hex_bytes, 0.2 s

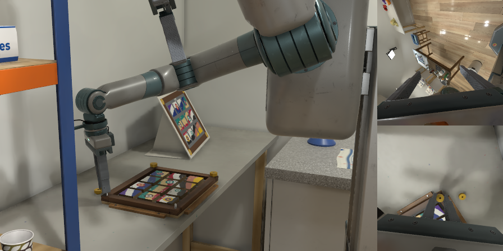R -243 487 1273, 9 99 5, -43 -1 90, 23. L -31 21 773, 22 64 -74, 20 71 67, 128. Base. Camera 539, 0 23 97, 100 -1 0

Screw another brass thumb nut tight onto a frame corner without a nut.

7F77FA7DD800800800FF78048027FD800800800000800800800
